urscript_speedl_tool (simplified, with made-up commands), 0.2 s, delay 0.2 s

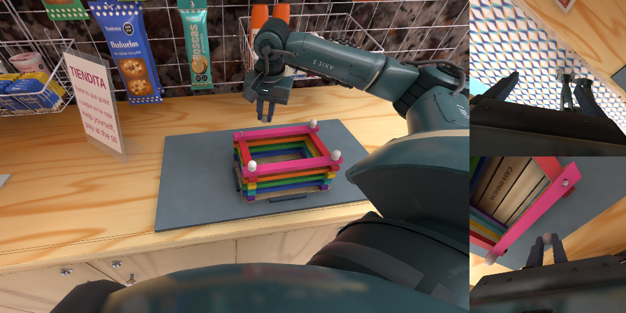R 86 331 484, 6 98 18, -94 -1 35, 18. L -566 138 11, 0 100 0, 83 0 56, 110. Base. Head -34 46. Camera 474, 0 71 70, 100 0 0

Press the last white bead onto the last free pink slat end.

right: speedl(in_tool([0.114, 0.065, -0.079, 0.00, 0.00, 0.00]), a=5)
right: rq_move(255)
left: speedl(in_tool([0.000, 0.000, 0.000, 0.00, 0.00, 0.00]), a=5)
left: rq_move(0)
set_base([0.000, 0.000, 0.00])
set_head([0.00, 0.00])
